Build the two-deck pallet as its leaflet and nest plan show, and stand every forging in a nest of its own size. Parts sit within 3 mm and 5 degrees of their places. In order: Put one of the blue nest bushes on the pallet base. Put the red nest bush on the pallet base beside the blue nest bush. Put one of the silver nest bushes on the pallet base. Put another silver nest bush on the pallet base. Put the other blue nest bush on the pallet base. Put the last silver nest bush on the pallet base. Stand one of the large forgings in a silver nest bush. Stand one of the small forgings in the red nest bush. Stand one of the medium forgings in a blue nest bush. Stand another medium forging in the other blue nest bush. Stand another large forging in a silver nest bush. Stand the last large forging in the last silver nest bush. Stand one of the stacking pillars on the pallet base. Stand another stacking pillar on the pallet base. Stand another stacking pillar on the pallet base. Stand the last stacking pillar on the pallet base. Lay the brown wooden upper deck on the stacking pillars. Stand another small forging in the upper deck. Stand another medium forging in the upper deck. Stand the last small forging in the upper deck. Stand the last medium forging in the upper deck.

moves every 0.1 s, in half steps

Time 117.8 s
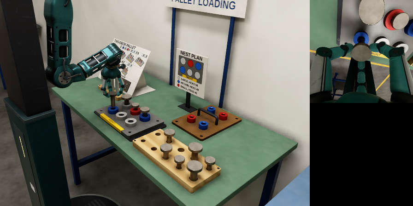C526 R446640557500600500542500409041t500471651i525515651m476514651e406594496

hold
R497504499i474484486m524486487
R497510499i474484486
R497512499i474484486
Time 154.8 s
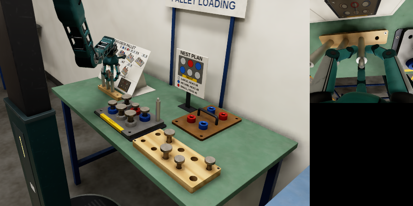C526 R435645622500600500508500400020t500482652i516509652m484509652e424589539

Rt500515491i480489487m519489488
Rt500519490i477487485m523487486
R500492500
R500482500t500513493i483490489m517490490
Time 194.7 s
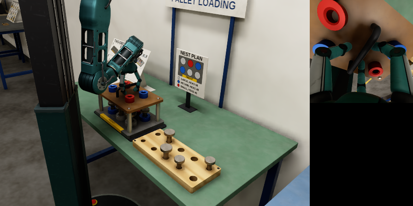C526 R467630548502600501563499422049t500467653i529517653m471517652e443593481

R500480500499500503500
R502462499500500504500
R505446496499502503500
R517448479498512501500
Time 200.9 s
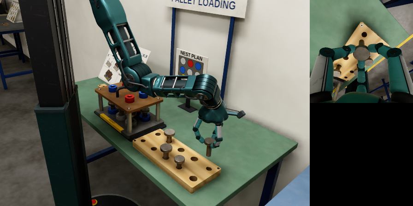C526 R550634450501600500431501428033t500476651i522513651m478513651e483587474

R463432574501524502500
R462434578501524502500
R462436576500524500500
R462438576500526500500
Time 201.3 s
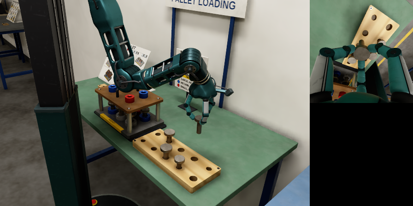C526 R542620466501600499419500441033t500476651i522513651m478513651e475591483

R462438576503526501500
R462436578503526501500
R465446570500522500500
R474464555500518500500
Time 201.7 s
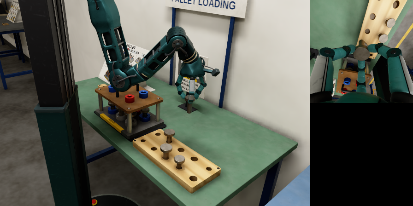C526 R534608482501600500410501457033t500476651i522513651m478513651e470593490

R482482534501512502500
R493494514
hold
hold
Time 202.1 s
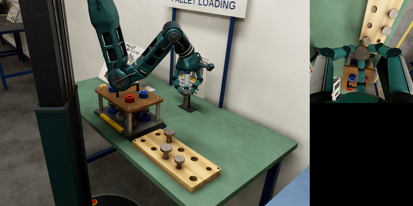C526 R532605487500600500407500462033t500476651i522513651m478513651e469593491

hold
B497500504
B490500515
B479499529
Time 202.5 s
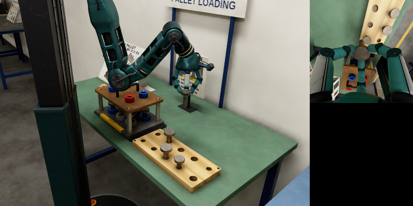C526 R531606489500600500409500459033t500476651i522513651m478513651e467593492

B469499540
R488494503 B461499547
B456499556
B453498562
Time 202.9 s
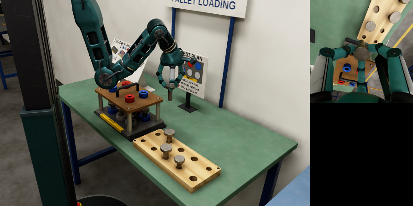C526 R514605504500600500417500445033t500476651i522513651m478513651e451593495

B453498563
B457499559
B463499551
B471500542
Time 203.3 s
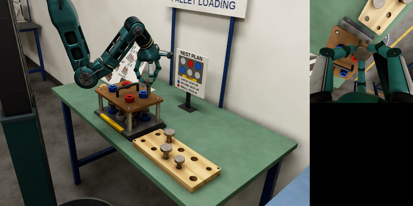C526 R491605515500600500428500430033t500476651i522513651m478513651e432593496

R504500500 B481501527
B492501511
R509502500
hold
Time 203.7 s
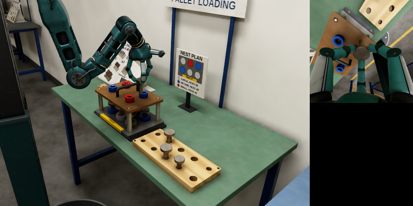C526 R485605517500600500432500427033t500476651i522513651m478513651e427593495

hold
hold
hold
hold
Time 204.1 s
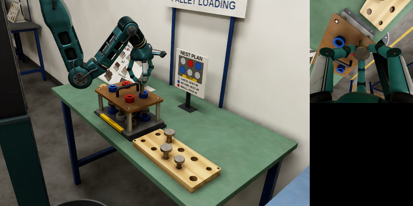C526 R486606518500600500432500427033t500476651i522513651m478513651e427593495

hold
hold
R494494507500496500500 B500500500
R482492513500490500500
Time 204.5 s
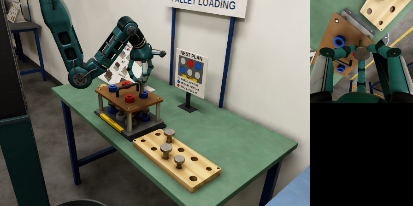C526 R486605518500600500433500426033t500476651i522513651m478513651e427593496

R464500523500482500500
R453512532500476500500t500519491i474484484m527484484
R450516535500474500500
R456518533501474502500
